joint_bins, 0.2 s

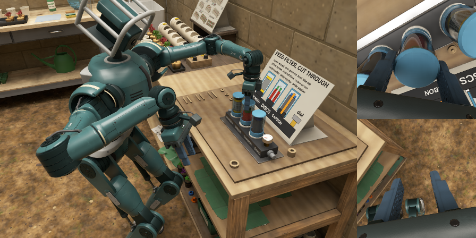R joints 121 69 -99 127 -86 88 57, 405 -268 238, 35 0 -94, 0 -100 0, 39. L joints 96 42 -88 88 -85 96 -135, 510 216 164, 0 0 -100, 3 100 0, 56. Torso joints 335. Base. Camera 641 -915 834, -31 77 -55, 94 35 -4

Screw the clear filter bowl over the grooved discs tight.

128 128 128 128 128 128 128 90 126 128 131 129 127 130 50 113 127 128 128 128
